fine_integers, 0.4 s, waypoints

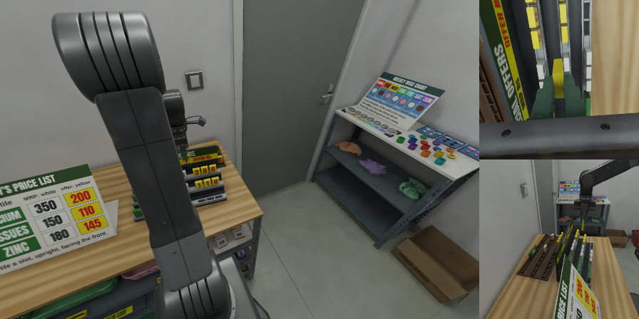R 525 -71 244, 1 0 -100, -99 13 -1, 11. Base. Camera -92 -35 733, 69 -31 -66, -41 -91 0
52466,-7120,24449,-20708,23551,-50,1072,0,0,0

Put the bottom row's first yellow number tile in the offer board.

45567,-9213,12970,-20737,23589,-43,0,-5,4,-2
